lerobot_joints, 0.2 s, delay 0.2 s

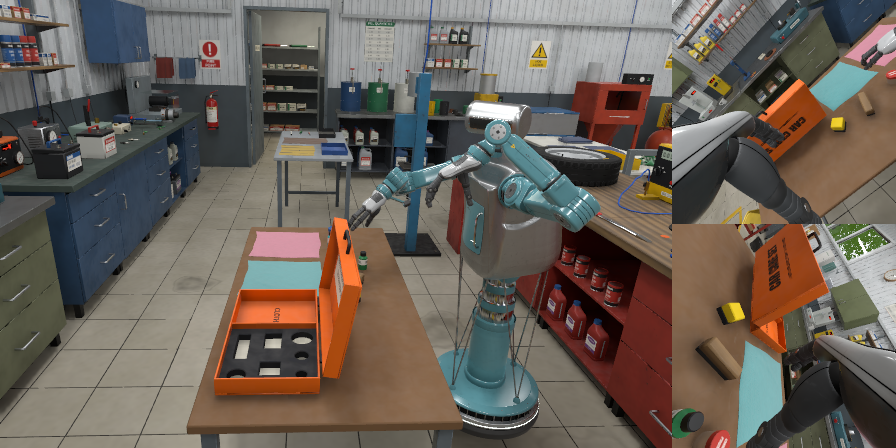R joints 78 11 -67 97 30 -74 17, 583 50 985, 45 -13 -88, 58 79 18, 96, tips 15 -12 123, 21 106 124, 4 106 125. L joints 33 97 22 115 100 -94 27, 381 421 1192, 0 0 -100, -100 0 0, 96, tips 15 12 123, 21 -106 124, 4 -106 125. Torso joints 259. Base. Camera 794 1674 1580, -7 -94 -34, -100 6 3
{"right_j1.pos": 78.3, "right_j2.pos": 10.7, "right_j3.pos": -66.9, "right_j4.pos": 96.8, "right_j5.pos": 29.9, "right_j6.pos": -74.0, "right_j7.pos": 16.5, "right_grip.pos": 100, "right_thumb_x.pos": 15.1, "right_thumb_y.pos": -12.1, "right_thumb_z.pos": 123.1, "right_index_x.pos": 21.2, "right_index_y.pos": 105.7, "right_index_z.pos": 124.2, "right_middle_x.pos": 4.1, "right_middle_y.pos": 106.4, "right_middle_z.pos": 125.3, "left_j1.pos": 33.1, "left_j2.pos": 97.2, "left_j3.pos": 21.5, "left_j4.pos": 114.9, "left_j5.pos": 99.8, "left_j6.pos": -94.3, "left_j7.pos": 27.4, "left_grip.pos": 100, "left_thumb_x.pos": 15.1, "left_thumb_y.pos": 12.0, "left_thumb_z.pos": 123.1, "left_index_x.pos": 21.2, "left_index_y.pos": -105.6, "left_index_z.pos": 124.2, "left_middle_x.pos": 4.1, "left_middle_y.pos": -106.2, "left_middle_z.pos": 125.3, "t1.pos": 259.2, "forward.pos": 0.0, "left.pos": 0.0, "turn_left.pos": 0.0}

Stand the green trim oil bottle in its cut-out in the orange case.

{"right_j1.pos": 76.8, "right_j2.pos": 9.6, "right_j3.pos": -62.8, "right_j4.pos": 93.7, "right_j5.pos": 39.1, "right_j6.pos": -82.4, "right_j7.pos": 32.9, "right_grip.pos": 100, "right_thumb_x.pos": 15.0, "right_thumb_y.pos": -12.0, "right_thumb_z.pos": 123.1, "right_index_x.pos": 21.2, "right_index_y.pos": 105.6, "right_index_z.pos": 124.3, "right_middle_x.pos": 4.0, "right_middle_y.pos": 106.3, "right_middle_z.pos": 125.3, "left_j1.pos": 33.0, "left_j2.pos": 97.1, "left_j3.pos": 21.5, "left_j4.pos": 115.0, "left_j5.pos": 99.7, "left_j6.pos": -94.3, "left_j7.pos": 27.5, "left_grip.pos": 100, "left_thumb_x.pos": 15.1, "left_thumb_y.pos": 12.0, "left_thumb_z.pos": 123.1, "left_index_x.pos": 21.2, "left_index_y.pos": -105.6, "left_index_z.pos": 124.2, "left_middle_x.pos": 4.1, "left_middle_y.pos": -106.2, "left_middle_z.pos": 125.3, "t1.pos": 260.0, "forward.pos": 0.0, "left.pos": 0.0, "turn_left.pos": 0.0}
